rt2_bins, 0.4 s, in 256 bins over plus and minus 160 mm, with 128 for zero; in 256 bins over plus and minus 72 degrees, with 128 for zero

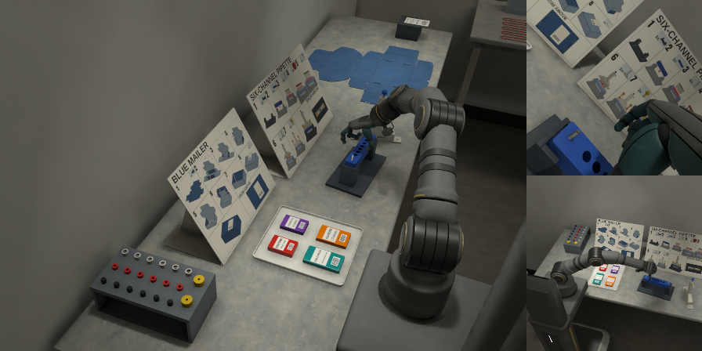R 320 -493 130, 1 -4 -100, 100 -8 1, 42, tips 13 2 100, 13 76 102, 5 36 63. Base. Camera 104 736 991, 30 -72 -63, -92 -40 2

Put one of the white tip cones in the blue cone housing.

0 149 198 128 129 129 140 200 129 139 125 129 116 124 128 128 128 128 128 128
